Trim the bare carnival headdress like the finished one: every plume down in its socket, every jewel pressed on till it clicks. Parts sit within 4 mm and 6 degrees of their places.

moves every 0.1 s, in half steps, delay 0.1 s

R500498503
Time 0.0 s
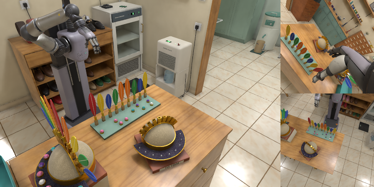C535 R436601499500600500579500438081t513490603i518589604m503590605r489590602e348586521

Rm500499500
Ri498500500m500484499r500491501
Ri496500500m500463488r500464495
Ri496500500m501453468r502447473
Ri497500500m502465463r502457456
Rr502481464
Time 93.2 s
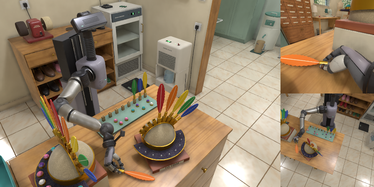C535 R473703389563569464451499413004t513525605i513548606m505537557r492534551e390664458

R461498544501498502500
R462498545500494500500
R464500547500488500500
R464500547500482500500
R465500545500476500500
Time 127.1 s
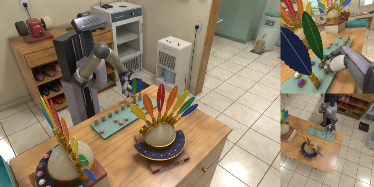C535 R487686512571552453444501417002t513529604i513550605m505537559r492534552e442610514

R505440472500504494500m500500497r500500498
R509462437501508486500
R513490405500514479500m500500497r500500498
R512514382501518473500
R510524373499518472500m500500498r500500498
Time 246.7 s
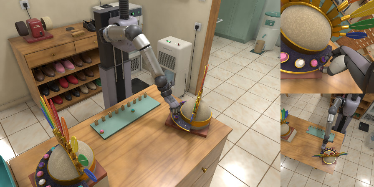C535 R546685467508600503557498418016t512519604i513558605m505537562r492534555e490587513

Re504520497
Ri499504501
Ri499505502
Ri499506502
Ri499507502
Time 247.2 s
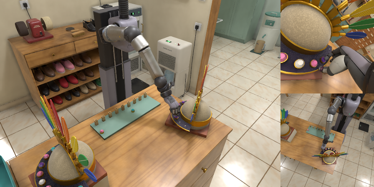C535 R547685466509600502557497418015t512519604i513556604m505536562r492534555e489588513

R496514507i499508502
R494488506
R476470503503508504500i499508502e489458508
R446462496498524499500e447452481
R417468494494536494500i500499500
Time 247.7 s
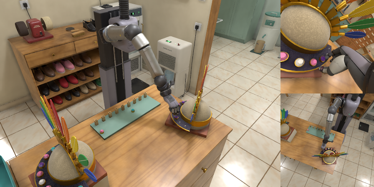C535 R543682466508600503553498415019t512519604i512564606m505536562r492534555e487582513

R401488495493542492500i501496499
R398504491492544489500i501495499
R399516489492546489500
R397520488492546489500
R396520488494546490500
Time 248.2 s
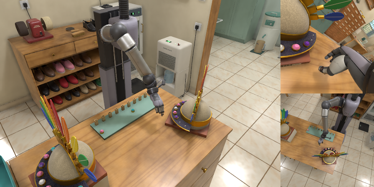C535 R522683464515599494523491403017t512519604i513560605m505536562r492534555e468581503

R393518484496546491500
R392516481497546489500
R391514478498548490500
R391510476501546489500e428512487
R392508474501546489500e426512490
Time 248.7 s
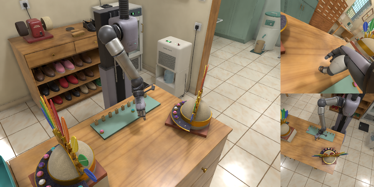C535 R499686459519597486488489401017t512519604i513560605m505536562r492534555e454584499

R392508474501546489500
R392510477501548489500
R394512478501548489500
R393514479501548489500
R394512478500546491500
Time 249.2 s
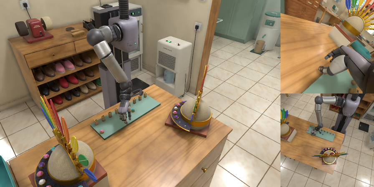C535 R477689453522596481455492411017t512519604i513560605m505536562r492534555e440587499

R394510478500546491500
R396510479500546491500
R398512480501546489500
R401516481502544492500e448520509
R412516483502538492500
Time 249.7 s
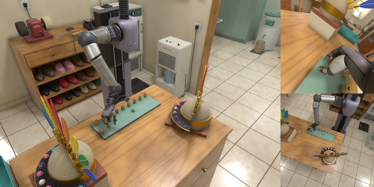C535 R454692448521594474428497431017t512519604i513560605m505536562r492534555e428589500

R428514487501532494500
R450510492502522496500
hold
R491502500
hold
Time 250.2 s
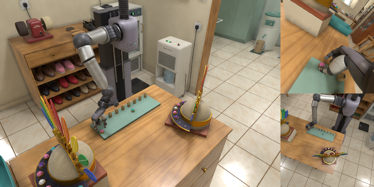C535 R444694446520594472418500443017t512519604i513560605m505536562r492534555e424592501

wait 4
R502498501
hold
hold
R502508501
R503520504
R502530505
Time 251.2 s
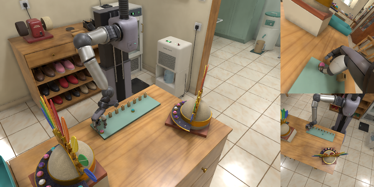C535 R444695446519594472418500443017t512519604i513560605m505536562r492534555e424593500

R502530505
R500520504
hold
R501502503
Rt501503500i500496500
